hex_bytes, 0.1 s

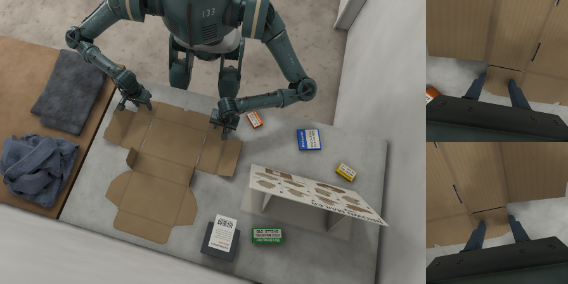R -326 1136 567, 7 100 -2, -95 7 30, 50. L 19 1136 459, -7 100 3, -95 -8 30, 50. Base. Camera 1951, -2 94 33, 100 2 0

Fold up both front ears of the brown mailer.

7FF7F07DB8008008008BE8018137DB8008008008B3800800800
